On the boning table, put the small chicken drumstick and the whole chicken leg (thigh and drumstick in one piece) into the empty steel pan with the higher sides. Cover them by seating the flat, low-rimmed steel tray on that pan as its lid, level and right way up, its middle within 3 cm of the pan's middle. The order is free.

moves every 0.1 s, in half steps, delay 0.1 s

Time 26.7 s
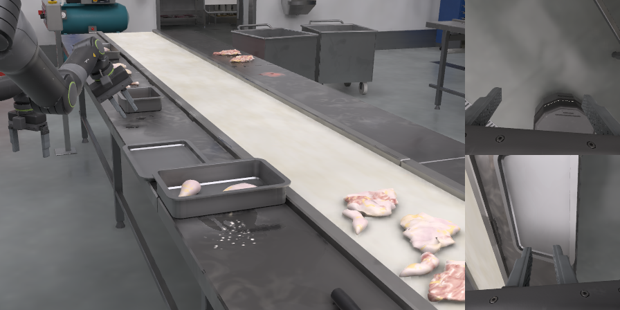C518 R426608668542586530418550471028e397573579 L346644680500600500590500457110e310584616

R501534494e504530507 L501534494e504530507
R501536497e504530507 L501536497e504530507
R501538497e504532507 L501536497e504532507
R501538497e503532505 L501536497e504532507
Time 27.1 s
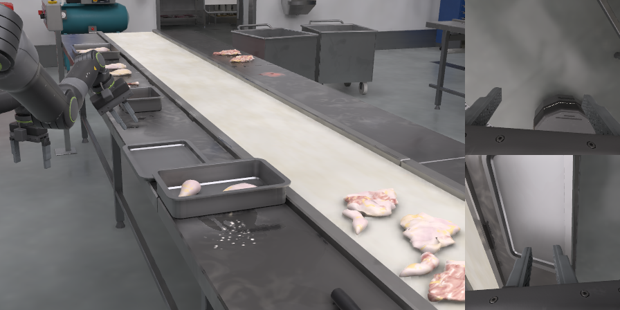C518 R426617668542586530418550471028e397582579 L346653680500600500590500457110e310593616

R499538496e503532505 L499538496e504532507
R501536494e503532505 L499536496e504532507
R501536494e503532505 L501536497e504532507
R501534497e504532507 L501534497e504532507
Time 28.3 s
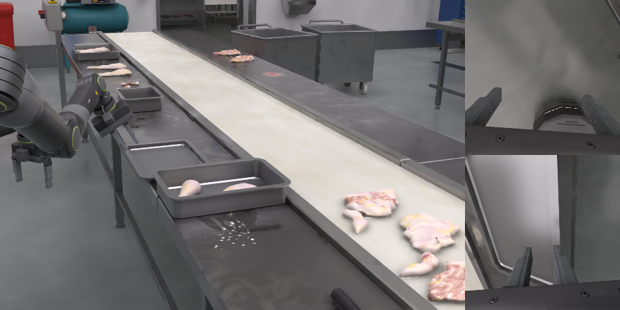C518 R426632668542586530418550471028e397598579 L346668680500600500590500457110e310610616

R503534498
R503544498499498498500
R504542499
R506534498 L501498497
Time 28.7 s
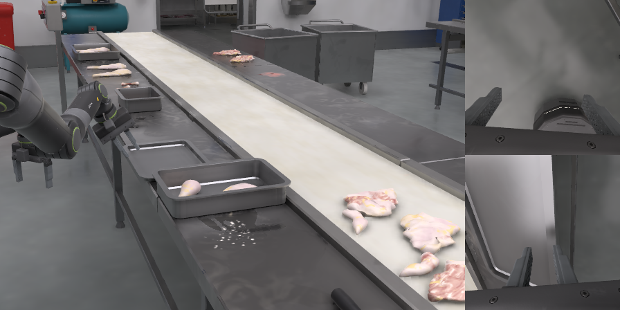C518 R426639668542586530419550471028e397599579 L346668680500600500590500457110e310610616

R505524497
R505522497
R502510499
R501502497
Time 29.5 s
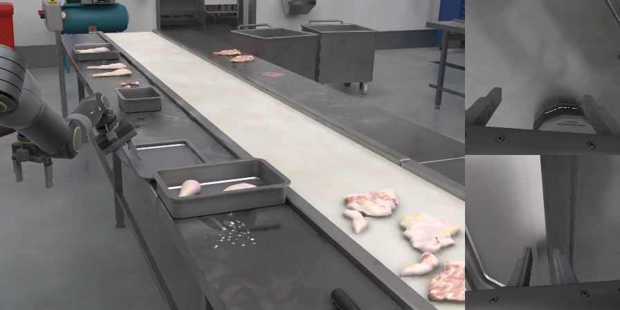C518 R427646669542586530419550470028e398599579 L346668680500600500590500457110e310610616

hold
hold
hold
R499494496
R502482496502500499500
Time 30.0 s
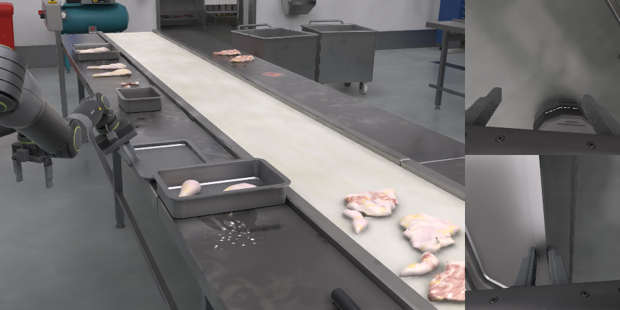C518 R427646669542586530419550470015e398598579 L346668680500600500590500457110e310610616

R506466498502500496500
R509448499503500493500
R510434500503500491500
R517426503503500491500
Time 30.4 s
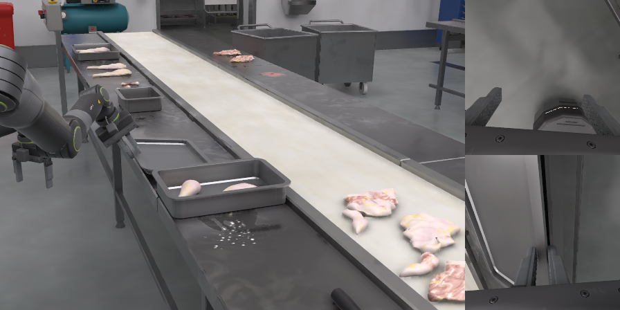C518 R429638669545584531421554471014e398598579 L346668680500600500590500457110e310610616

R526422506505500489500
R534420508505498489500
R538426510503498491500
R545430513503500491500
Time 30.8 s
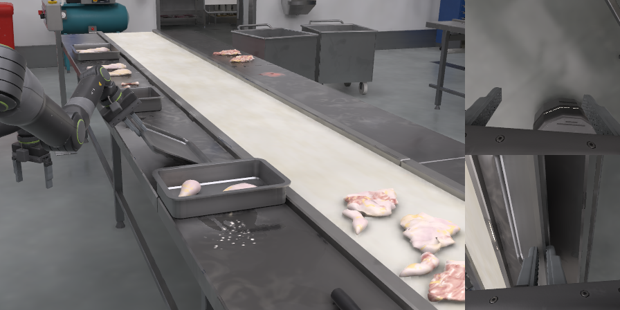C518 R435621672552578534426561473010e400595581 L346668680500600500590500457110e310610616

R548436514503500491500
R529440504503500493500
R504438492504500495500
R479438483
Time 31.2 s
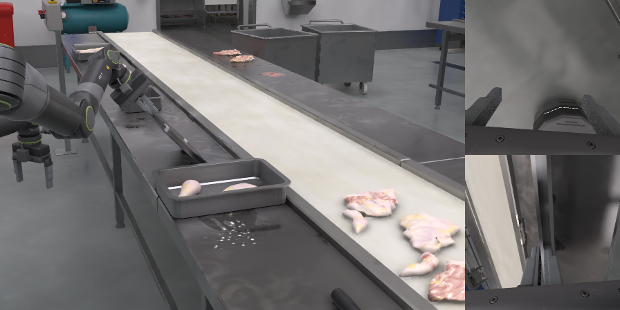C518 R443607674558574535430567474004e405588584 L346668681500600500590500457110e310610616

R467440476502500496500
R462442473
R463446474502500496500
R465446477
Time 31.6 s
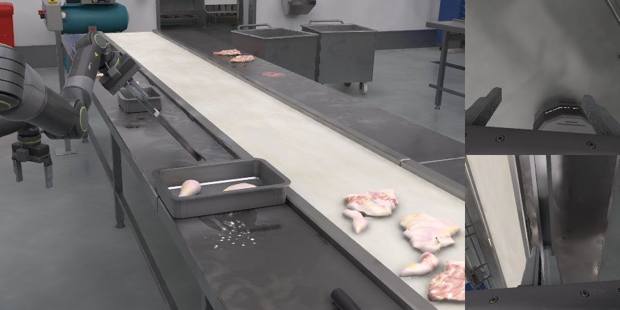C518 R435595670558573535431567474004e401589585 L346668680500600500590500457110e310610616

R468450478502500496500
R473460482
R481472486502500496500
R492482491
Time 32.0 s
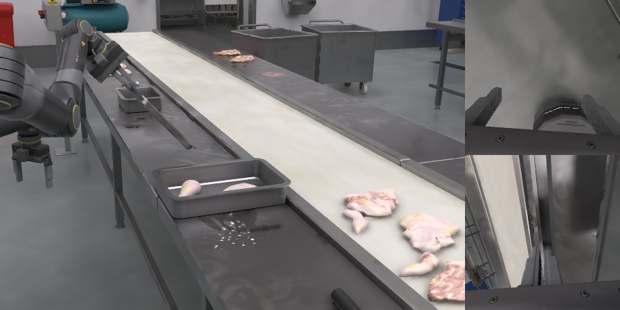C518 R429587666559573536431568475004e396588585 L346668680500600500590500457110e310610616

hold
R502496496502500496500
hold
hold
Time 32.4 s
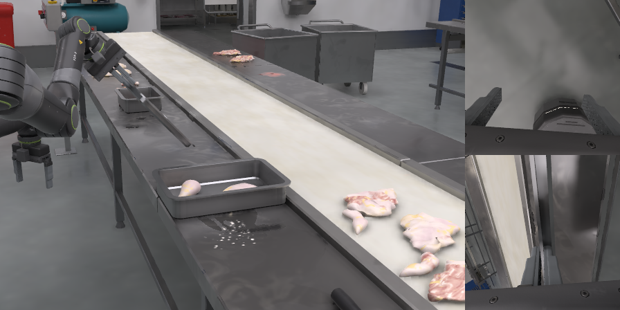C518 R428586666560572536432569475004e395588585 L346668680500600500590500457110e310610616

R509494484502494496500
R521494474502486496500
R535494459501480497500
R546492447501474497500
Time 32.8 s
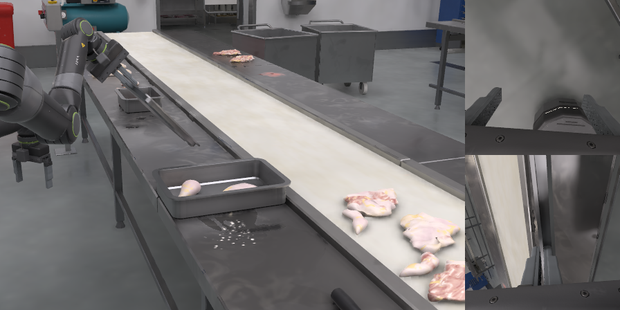C518 R431585663557571541435570470004e396591583 L346668680500600500590500457110e310610616

R553492440501468497500
R557492437501464497500
R557492435501464497500
R559494434500464500500
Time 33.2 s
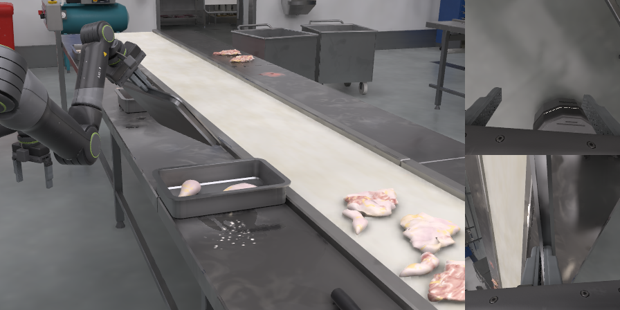C518 R443584650544571555445570454004e409601575 L346668680500600500590500457110e310610616

R559494434500464500500
R561494432501464497500
R561494430501464497500
R562494427502464499500
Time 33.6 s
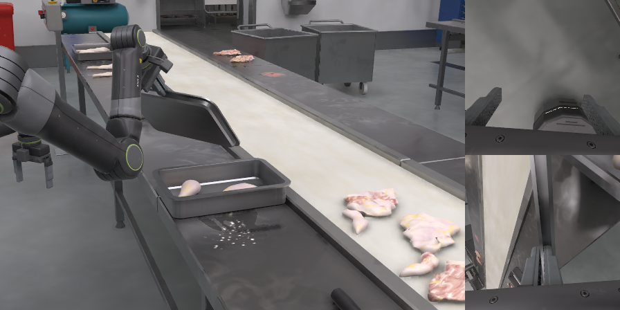C518 R456584635527571565461570440004e435605560 L346668680500600500590500457110e310610616

R562496427502464499500
R562496427501464497500
R558496436502464499500
R555498446502464499500
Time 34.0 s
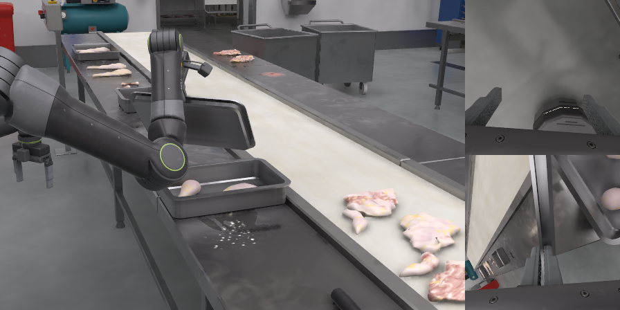C518 R469584619507572569480569431004e462598533 L346668680500600500590500457110e310610616

R550498456502464499500
R547498463502464499500
R545500470503466501500
R543502474503466501500
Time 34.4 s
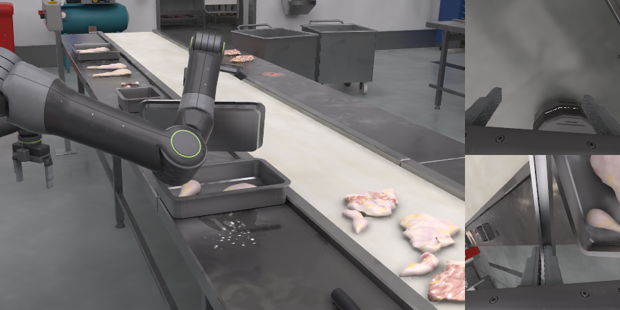C518 R481585610486572568501569428004e473586514 L346668680500600500590500457110e310610616

R540502478503468498500
R537502480502470496500
R529502483502476499500
R520504487502482499500
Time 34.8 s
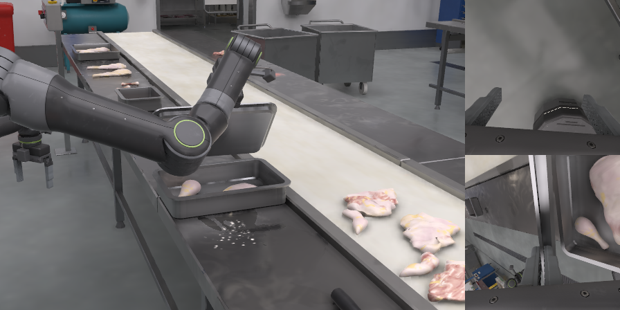C518 R490587606469572563519569430004e475581513 L346668680500600500590500457110e310610616

R509514492503490498500
R503524493504494499500
R500526490507496503500
R502524484511500505500
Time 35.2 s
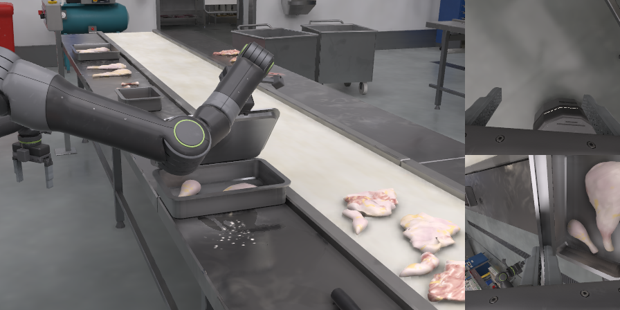C518 R493592604464571561525570433004e475582514 L346668680500600500590500457110e310610616

R504524478516502506500
R505524472520500508500
R507526471520500508500
R506528474520500508500
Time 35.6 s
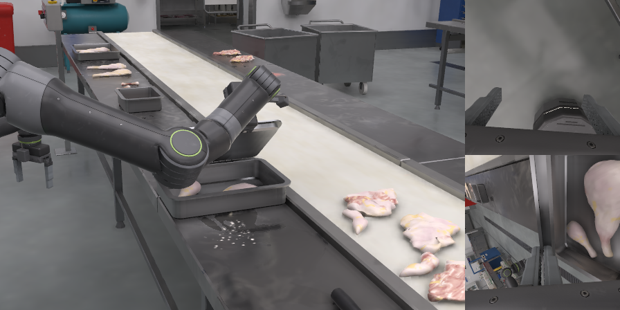C518 R494598599461561569521579443004e474584505 L346668680500600500590500457110e310610616

R505528475520500508500
R504530478520500508500
R504530478520500508500
R504530478520500508500
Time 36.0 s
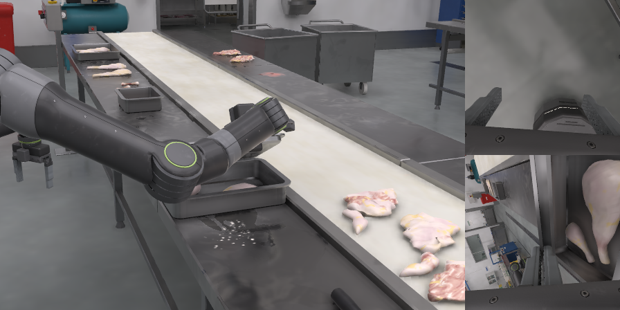C518 R496605594458546578516589456004e472588496 L346668680500600500590500457110e310610616

R503530479518500509500
R503530479518500509500
R502532482518500509500
R502532482520500508500
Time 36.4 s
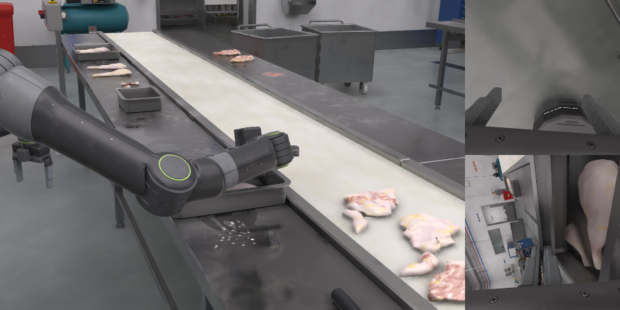C518 R498613590455531584510595471004e469592493 L346668680500600500590500457110e310610616

R500532483520500508500
R502532484520500508500
R501530487517500508500
R499528488516500506500
